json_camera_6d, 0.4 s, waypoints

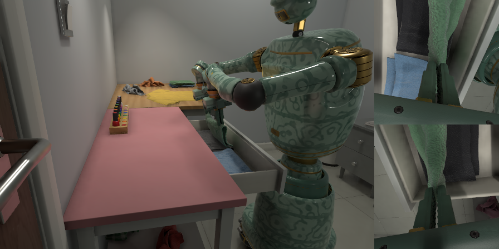R 105 -68 1174, 18 92 35, -96 24 -13, 5. L 144 -9 1003, 18 92 35, 96 -25 14, 5. Base. Camera 1132, 2 -95 -32
{"right": {"position": [0.105, -0.068, 1.174], "rotation": [0.209, 0.312, -0.927, -0.960, 0.244, -0.134], "gripper": 0.005}, "left": {"position": [0.144, -0.009, 1.003], "rotation": [-0.220, -0.312, 0.924, 0.958, -0.246, 0.145], "gripper": 0.005}, "base": [0.000, 0.000, 0.000]}

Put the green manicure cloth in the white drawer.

{"right": {"position": [0.068, -0.040, 1.175], "rotation": [0.210, 0.310, -0.927, -0.973, 0.158, -0.168], "gripper": 0.006}, "left": {"position": [0.108, 0.020, 1.003], "rotation": [-0.220, -0.311, 0.925, 0.971, -0.163, 0.176], "gripper": 0.006}, "base": [0.000, 0.000, 0.000]}
